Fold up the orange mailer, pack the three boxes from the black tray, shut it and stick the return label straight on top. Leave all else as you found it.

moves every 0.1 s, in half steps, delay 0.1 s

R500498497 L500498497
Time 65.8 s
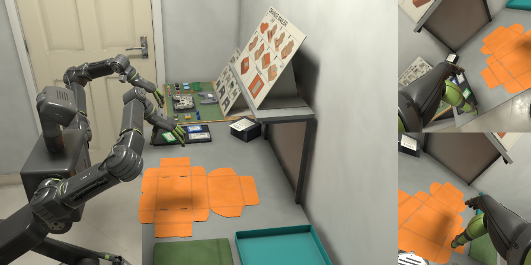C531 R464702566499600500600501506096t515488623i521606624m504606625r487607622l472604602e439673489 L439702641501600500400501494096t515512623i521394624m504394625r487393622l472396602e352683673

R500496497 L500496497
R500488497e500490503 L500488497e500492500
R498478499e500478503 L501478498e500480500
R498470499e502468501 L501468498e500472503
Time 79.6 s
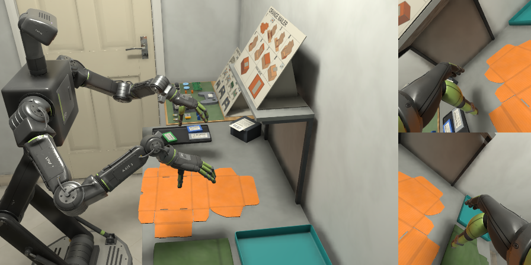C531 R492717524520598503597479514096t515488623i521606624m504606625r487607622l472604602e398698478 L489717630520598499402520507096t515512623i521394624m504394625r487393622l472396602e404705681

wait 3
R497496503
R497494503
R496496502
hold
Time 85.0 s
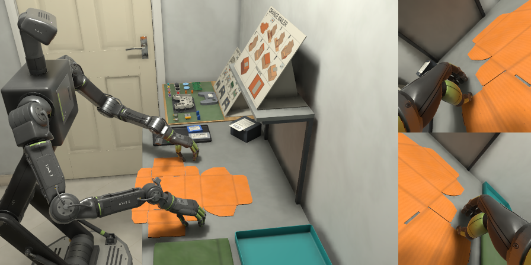C531 R487769527521598504597479515034t515523624i521572625m504572625r488573622l472574609e386716487 L482768632522598499403522505032t516475624i521428625m504428625r488427622l472426609e383723677

R464504512500496500500 L450510511502496501500t499507501
R465506510500496500500t500497500 L451510512502496501500t499509501
R465506510 L451512512502496501500t499511502
R466506513500496500500t500494501 L449512512t498512502
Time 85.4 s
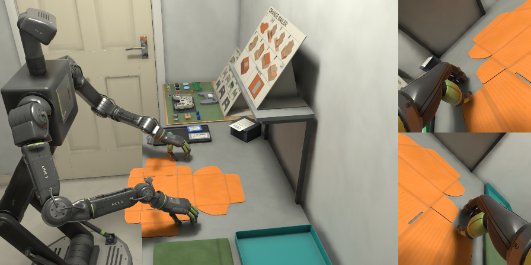C531 R481769529521598504596479518032t515525624i521572625m504572625r488573622l472574609e380717485 L473768634522598499402522503029t516472623i521428625m504428625r488427622l472426609e375724681

R463508514 L449514512500496503500t498513502
R464508512499496502500t501492501 L451516512t498515502
R476510507500498503500t501491502 L466516506t498516502
R490508502t502490502 L483514504t498518502
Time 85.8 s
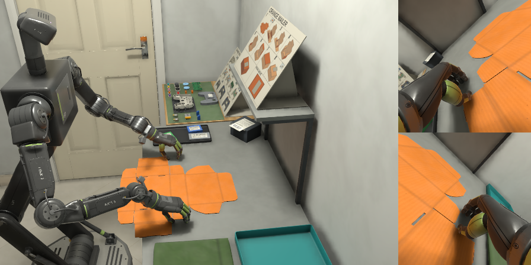C531 R473769532521598504595478521031t514527623i521572625m504572625r488573622l472574609e376717483 L462769636522598499402522500029t516472623i521428625m504428625r488427622l472426609e367725684

Rt502489502 Lt498519502
Rt502488502 Lt498520502
Rt502488501 Lt497520502
Rt502487501 Lt497521502
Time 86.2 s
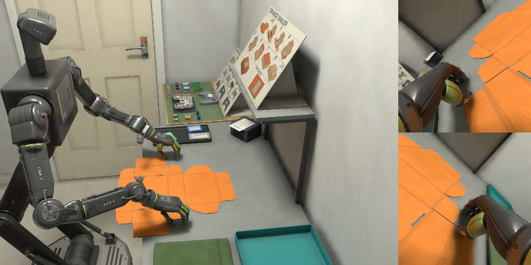C531 R473769532521598505595478521032t514525624i521572625m504572625r488573622l472574609e375717483 L461768636522598499402522500031t516474623i521428625m504428625r488427622l472426609e366725685

R496508502 L493514502t497521502
R497496503t502487501 L495502503t497521502
R500482503 L497488503t498520501
R504470501t501493501 L503478503
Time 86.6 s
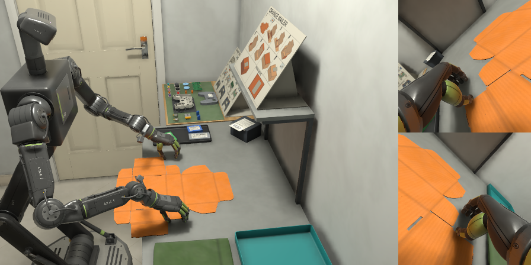C531 R473768532520598505596479521042t516515625i521572625m504572625r488573622l472574609e376717483 L461767636521598500402521500043t514486625i521428625m504428625r488427622l472426609e367724685

R501462506498498499500t499505500 L506464502t501500500
R470458524498490496500t499509500 L502438501t501487500
R439456543498480493500t499509499 L497414500500498500500t502485499
R426456553498476493500 L494404501502498501500t501488499
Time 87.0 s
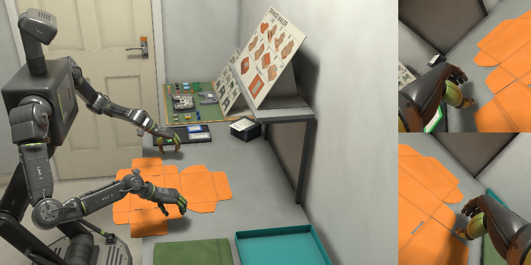C531 R469760536522597505594478526039t516518625i521572625m504572625r488573622l472574609e375715481 L462757637521598500402521500044t514487625i521428625m504428625r488427622l472426609e369723686

R423458556498476493500 L494410501
R424458554497476495500 L497444500
R426458556497476495500
R424458554498476493500
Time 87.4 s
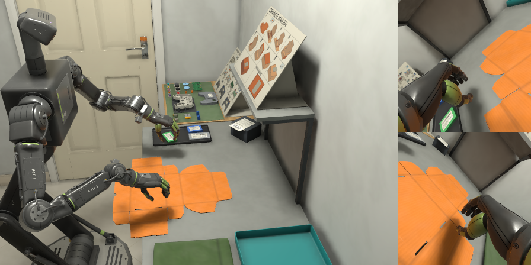C531 R453751548526596507586474543035t516522624i521572625m504572625r488573622l472574609e369713476 L461742636520598501402520499036t515479624i521428625m504428625r488427622l472426609e373720688

R431460549498478493500
R455474530500486497500
hold
hold
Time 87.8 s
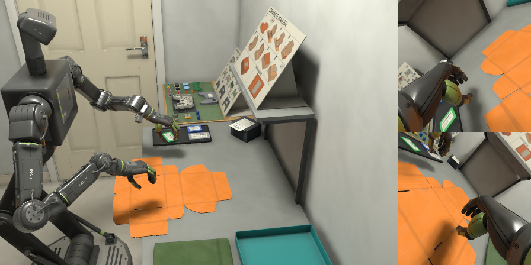C531 R441744556529595509579471554035t516522624i521572625m504572625r488573622l472574609e366712475 L461742637520598501402520499036t515479624i521428625m504428625r488427622l472426609e374720688

R500500500
hold
Lt500506501i500491500m500496500
Lt498525500i500476498m500481500r500490500l500496500
Lt499541494i500458491m500461494r500475499l499484498
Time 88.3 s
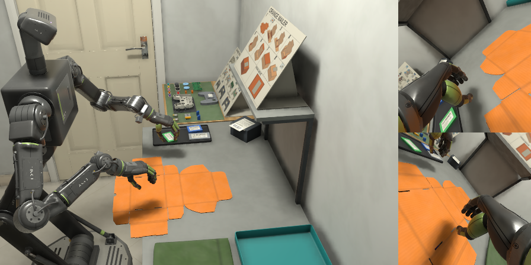C531 R441744556529595510579471554035t516522624i521572625m504572625r488573622l472574609e366712475 L461742637520598501402520499038t515479625i521426625m504427625r488427622l472426609e374720688

Lt500548483i500455484m500455488r500456490l496463487
Lm500463485r500457486l496461481
Lt500518487i500483489l498470480
Lt501508493m500490493r500488493l502487489
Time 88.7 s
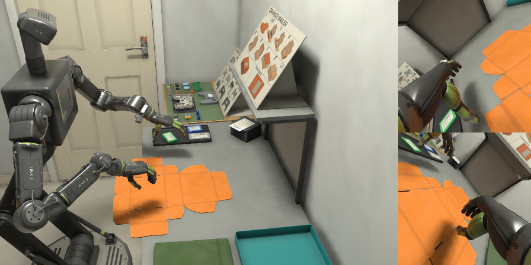C531 R441744556529595510579471554035t516522624i521572625m504572625r488573622l472574609e366712475 L461742637520598501402520499096t515529614i521377612m504380615r487385614l469391599e374720688

Lr500493494l501492491
Lr500495496
Rt515505501i501511501m500505501r500501500 Lt500500499
Rt540526492i502533496m500523503r499512501l499504500
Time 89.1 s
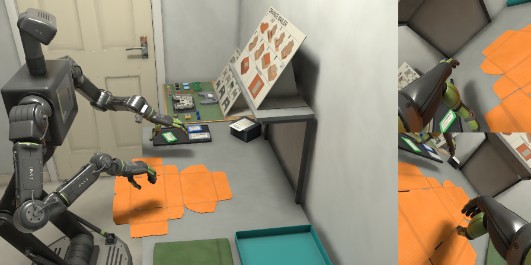C531 R441744556529595510579471554035t516522624i521572625m504572625r488573622l472574609e366712475 L461742637520598501402520499096t515536607i521370607m504370608r487371605l469376584e374720688

Rt550547477i504553486m500556495r498530500l494518497
Rt536561461i505556474m500570479r496558486l491534489
Rt501561455i503534480m500553475r496556477l491537482
Rt488539470i501514488r497538478l494529480
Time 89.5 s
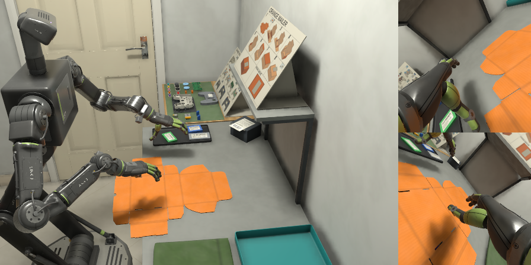C531 R441744556529595510579471554046t570564604i525625613m504626622r485606621l467593606e366712475 L461742637520598501402520499096t515536606i521370607m504370608r487369604l469375583e374720688

Rt489516487i500504495m500509491l497515487
Rt492504499i501505494m500504497r500505494l498507493
R494502501l499503497 L496496499497500500500e503496505
R475528505498496499500 L487494494486502504500
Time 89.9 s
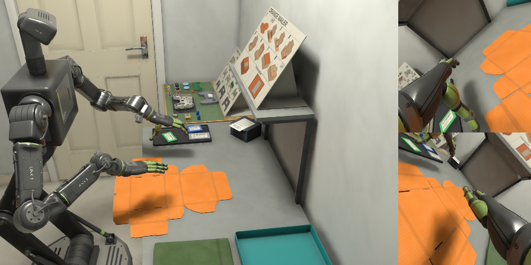C531 R441744556529595510579471554030t559602575i526641600m504653602r482644599l461622587e366712475 L461742637520598501402520499096t515536606i521370607m504370608r487369604l469375583e374720688

R453554510498494496500t499501499i500501499 L476492491474504507500
R441566511499494494500m500500499 L470492489467504509500
R441568511499494494500 L469492487464504509500
R444570511498494496500 L470492486464506509500
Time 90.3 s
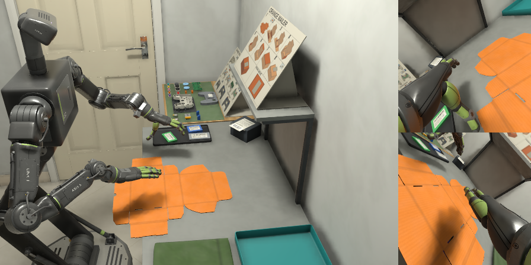C531 R433755558530595510576470557030t556603575i527643597m504653603r483644597l460623585e357714475 L457742634515597484401515498096t515536606i521370607m504370608r487369604l469375583e370718692

R450572511500496497500 L472494487465506510500
R464578506500496497500 L473494488465504510500
R479578503 L475494490465504510500
R492546501 L482494490467502512500
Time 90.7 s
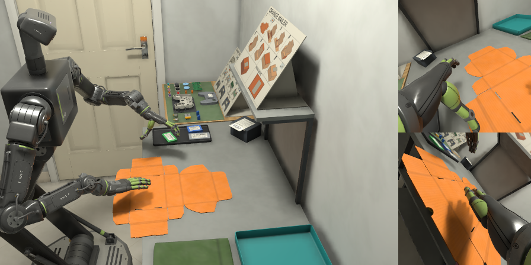C531 R423771560533594510573468560030t556604575i527644597m504653601r483644597l460623585e344718480 L450740630507590458400508499096t515536606i521370607m504370608r487369604l469375583e363716697

R497516500 L486492491466502513500
L491492495467500515500
L497494497469498519500
L501492498471498520500
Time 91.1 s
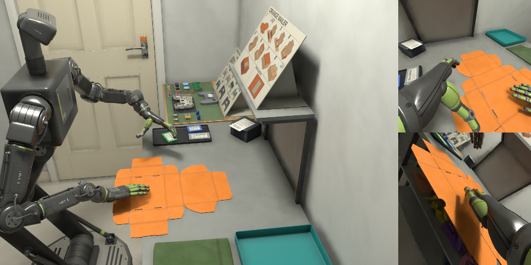C531 R422778560533594510573468560030t556604575i527643597m504653601r483644597l460623585e342720483 L447738628498577436400498500096t515536606i521370607m504370608r487369604l469375583e359714700

L507492501472496521500
L510494503472496524500
L515492504472496524500
L518490507475494524500
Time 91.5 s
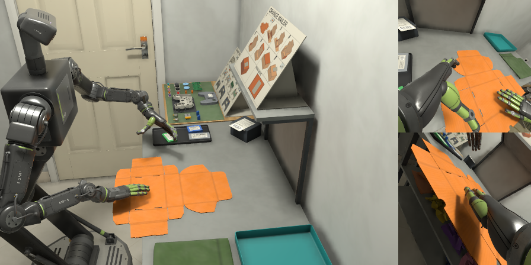C531 R422778560533594510573468560030t556604575i527643597m504653601r483644597l460623585e342720483 L447736627488560421402481500096t515536606i521370607m504370608r487369604l469375583e361713700

L521492507477494525500
L522492508476494527500
L524492509477492528500
L524494509478492526500
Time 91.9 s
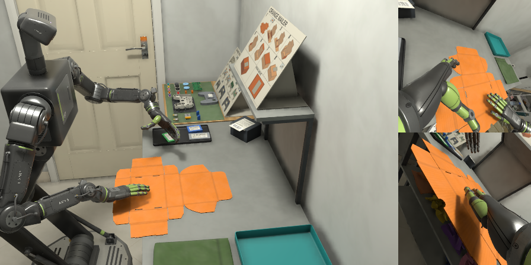C531 R422778560533594510573468560030t556604575i527643597m504653601r483644597l460623585e342720483 L452734628482541410407463501096t515536606i521370607m504370608r487369604l469375583e365715698

R498498499 L524496509478492526500
L524498509480492528500
L525498508480490528500
L523500506480488528500
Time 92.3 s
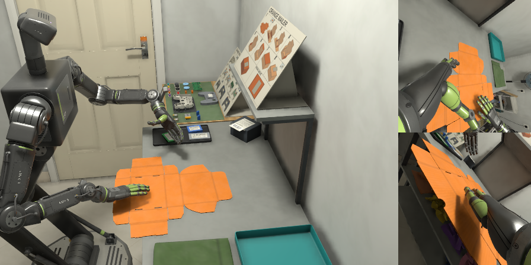C531 R422778560533594510573468560030t556604575i527643597m504653601r483644597l460623585e342719483 L457733630481521404417444504096t515536606i521370607m504370608r487369604l469375583e371716695

L522502508483488527500
L522504508483488527500
L522506508481488529500
L522508508484488529500
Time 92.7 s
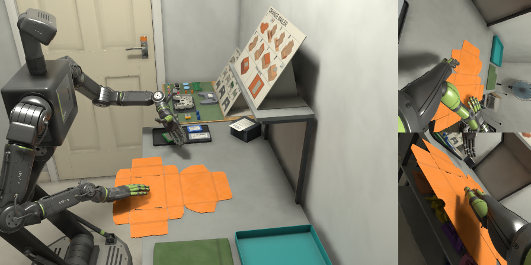C531 R422778560533594510573468560030t556604575i527643597m504653601r483644597l460623585e342719483 L463733632488503401430429507096t515536606i521370607m504370608r487369604l469375583e375717692

L522508508486486527500
L522512508484484529500
L523512506486484530500
L523512506486484530500
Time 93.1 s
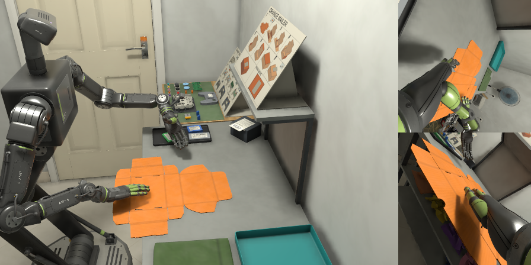C531 R422778560533594510573468560030t556604575i527643597m504653601r483644597l460623585e342719483 L468735634499489401447416510096t515536606i521370607m504370608r487369604l469375583e378717689

L521514507487484528500
L521514507487484528500
L522512508487484528500
L522512505487486528500
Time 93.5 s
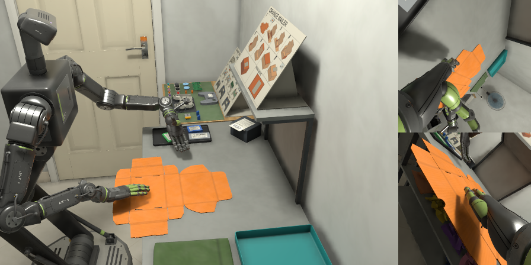C531 R422778560533594510573468560030t556604575i527643597m504653601r483644597l460623585e342719483 L474737635512480403463408514096t515536606i521370607m504370608r487369604l469375583e381718687

L520512504488486527500
L512506505493490518500
hold
hold
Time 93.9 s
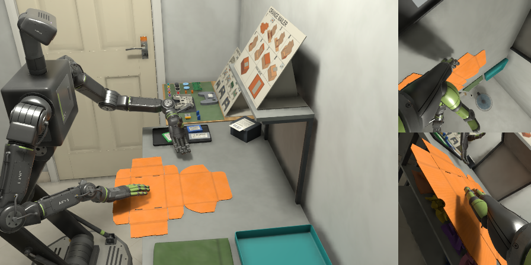C531 R422778560533594510573468560030t556604575i527643597m504653601r483644597l460623585e342719483 L479740637527475407481404520096t515536606i521370607m504370608r487369604l469375583e384718685

L498498499
hold
L498498499
R500500497
L497498497
hold
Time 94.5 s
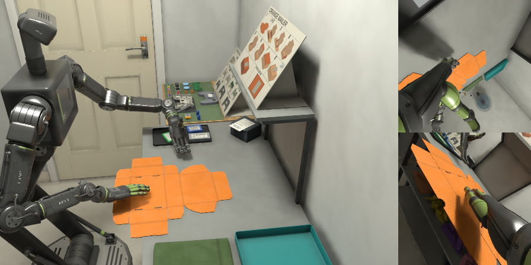C531 R422778560533594510573468560030t556604575i527643597m504653601r483644597l460623585e342719483 L479740637528476407482404520096t515536606i521370607m504370608r487369604l469375583e384718685

R500498500
hold
hold
R500514500501500498500
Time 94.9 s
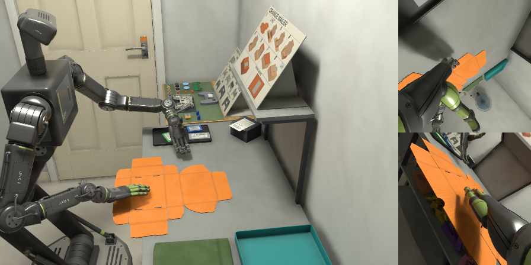C531 R422778559533594510573468560030t556604575i527643597m504653601r483644597l460623585e342719483 L479740636528476407482404520096t515536606i521370607m504370608r487369604l469375583e384718685

R500528500503500497500
R502524501502500491500
R504514501503500484500
R506510502502500481500
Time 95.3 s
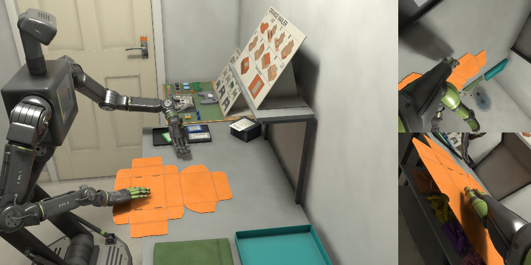C531 R422782560534593511573466560030t556604575i527643597m504653601r483644597l460623585e339721486 L479740636528476407482404520096t515536606i521370607m504370608r487369604l469375583e384718685

R504510501502500481500 L500500500
R504510501502500481500 L504510498499498502500
R504510501502500481500 L508522496496498505500
R507510501502500481500 L509528495495496506500
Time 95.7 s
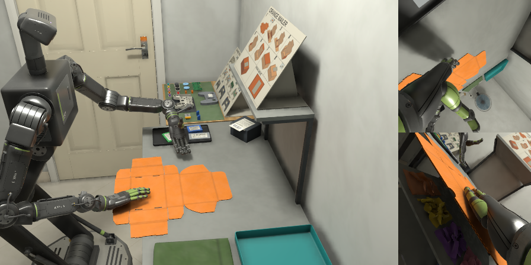C531 R424785560548587513566454559030t556604575i527643597m504654601r483644597l460623585e330725496 L480741637529475407482404520096t515536606i521370607m504370608r487369604l469375583e384718684

R506510499501500483500 L509526495496496505500
R506512499501502483500t499501500 L505516497
R506512499503502484500e477514572
R503508500500500490500
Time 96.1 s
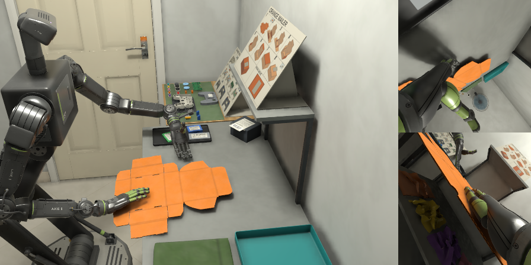C531 R426787560560579514560445558030t555604574i527643597m504654601r483644597l460623585e323728509 L482747636531474409485404523096t515536606i521370607m504370608r487369604l469375583e387719681

Rt500500501
Rt501499501
hold
Rt503498501 L501498496
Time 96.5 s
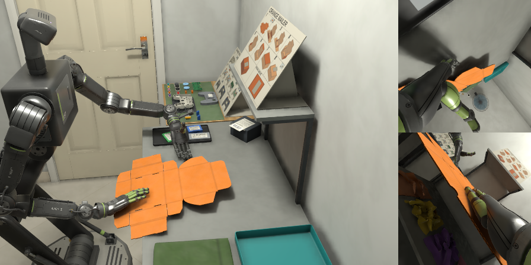C531 R426788560563576514557442558029t555605574i527643597m504654601r483644597l460623585e322729515 L482747636531474409485404523096t515536606i521370607m504370608r487369604l469375583e387719681

Rt501499501 L505498478500498503500
L512500458499498504500
L514500449499498504500
L514498449497498503500
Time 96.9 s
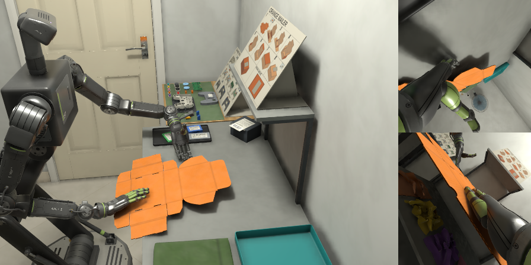C531 R426788560563576514557442558029t555604574i527643597m504654601r483644597l460623585e322729514 L483747631533474409486404523096t515536606i521370607m504370608r487369604l469375583e388720679

L514498449497498503500e512500482
R498498499499500502500t501499501 L514500449499498504500
R496494499498500512500 L512500450499498504500
R492490501498500524500 L511500455500498503500
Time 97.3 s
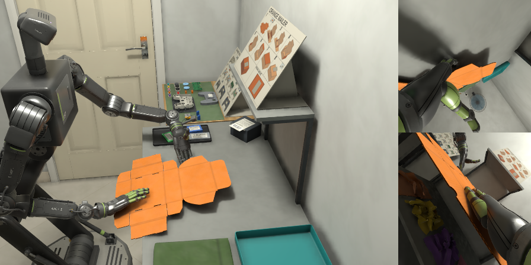C531 R426788560562577514558442558029t555604574i527643597m504654601r483644597l460623585e322729514 L486747620535474410489404524096t515536606i521370607m504370608r487369604l469375583e391720674

R488488498497500529500 L507498469
R487490497496502530500
R488490498496502530500t500500499
R487490497497500529500
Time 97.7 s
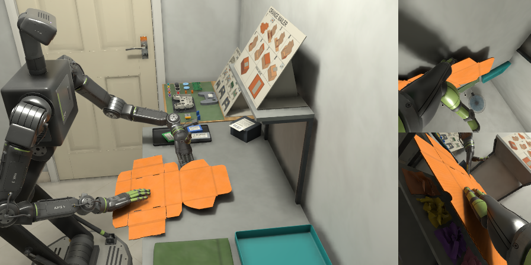C531 R424786560546588512568456559030t556603575i527644596m504654601r483644597l460623585e333725494 L488747614536474410490403524096t515536606i521370607m504370608r487369604l469375583e393721671

R490496497498500519500m501499502
Rm501499502
Ri500498503
Ri500497503m501497503 Li500500501
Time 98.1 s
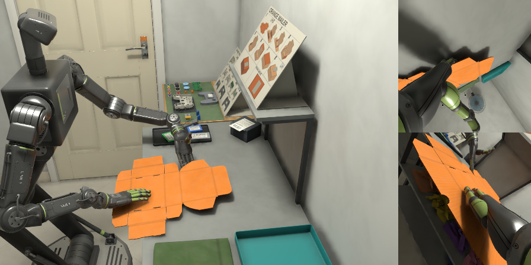C531 R422785560534593511573466559032t556603574i527645595m504656599r483645597l460623585e342721485 L488748614536474410490403524096t515536606i521370607m504370608r487369604l469375583e393721671

hold
Rm501497504
R497504500i500497504m501496505
R497510500m501495506
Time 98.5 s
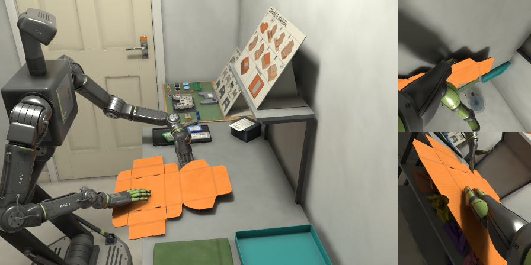C531 R422785560534593511573466559032t556603574i527645595m504655599r483645597l460623585e342721485 L488748614536474410490403524096t515536606i521370607m504370608r487369604l469375583e393721671

R497516500 Li500501500
R498518499i501496505
R497516497r500499501
Ri501495506m502494507
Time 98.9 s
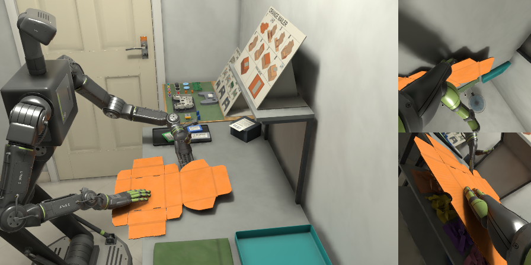C531 R422786560535593512573465559032t556603574i526646594m504656599r483645597l460623585e341722486 L488747614536474410490403524096t515536606i521370607m504370608r487369604l469375583e393721671

Rm502493508
Rt502499500r500499502
Rt500501500i502494507m502492508
R497514497m502492509 L494496498498502493500
